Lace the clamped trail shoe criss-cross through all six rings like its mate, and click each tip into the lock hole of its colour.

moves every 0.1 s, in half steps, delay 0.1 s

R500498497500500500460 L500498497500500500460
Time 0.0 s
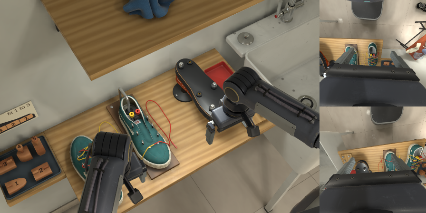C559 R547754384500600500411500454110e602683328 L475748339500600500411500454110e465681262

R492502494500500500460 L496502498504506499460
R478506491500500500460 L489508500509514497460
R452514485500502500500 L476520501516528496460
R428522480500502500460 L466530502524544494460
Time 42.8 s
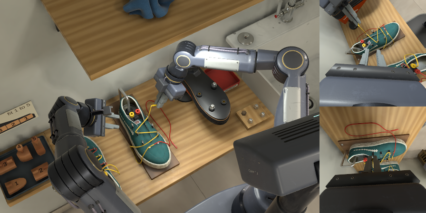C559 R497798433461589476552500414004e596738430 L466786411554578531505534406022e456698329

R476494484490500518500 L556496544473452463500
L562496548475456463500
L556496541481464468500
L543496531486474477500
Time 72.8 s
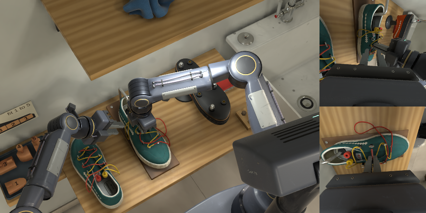C559 R486810416500600500551500414004e562738426 L467795410561570537560429536022e421740311

hold
R504500502
R508500503
R514500506
R517498509
R520498512499500501500
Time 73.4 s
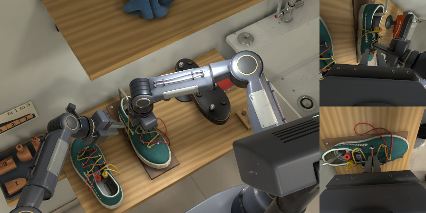C559 R487810417500600500552500414004e563738427 L467795410561570537560429536022e421740311

R520498509
R517500506
R511500503500500500518
R506498503
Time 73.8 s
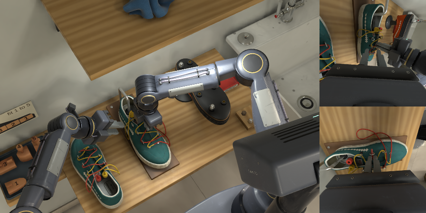C559 R490810419500600500552500414004e567737428 L467795410561570537560429536022e421740311

hold
hold
hold
R507500502
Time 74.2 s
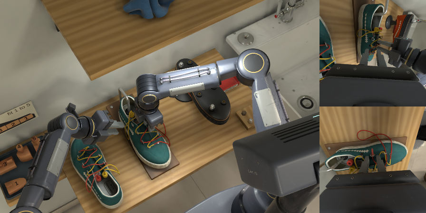C559 R491810419500600500552500414022e568737428 L467795410561570537560429536022e421740311

R514502506
R522504512
R528504515
R525504512
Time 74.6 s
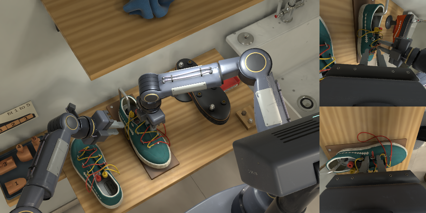C559 R493811421500600500552500414022e570737428 L467795409561570537560429536022e421740311

R518502508e515506505
R508500503e507508504
hold
hold
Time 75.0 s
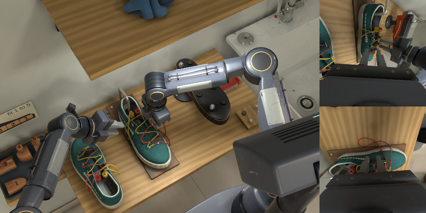C559 R497812423500600500552500414022e574738429 L467795410561570537560429536022e421740311

L503498497
R501498499500500500478
hold
hold
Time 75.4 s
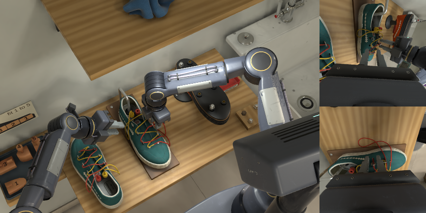C559 R497812423500600500552500414022e574738429 L467795409561570537560429536022e421740311

hold
hold
hold
R504500499
R510500504
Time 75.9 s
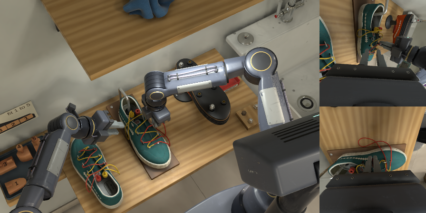C559 R497812423500600500552500414004e574738429 L467795409561570537560429536022e421740311

R517498509501496501500
R518492513498484507500
R518484516497468514500
R511474517495450521500e555512508
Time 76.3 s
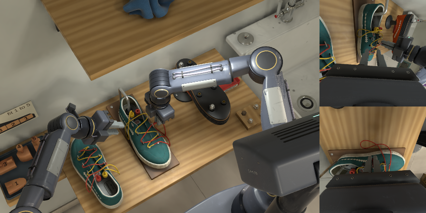C559 R500811425497600499558501419004e577737430 L467795409561570537560429536022e421740311

R501464516495434527500e556526510 L503498500
R490466510496430534500e551534510 L513498505
R483470505499430537500e545540510 L527500511
R473478498505430543500e537548509 L546500517
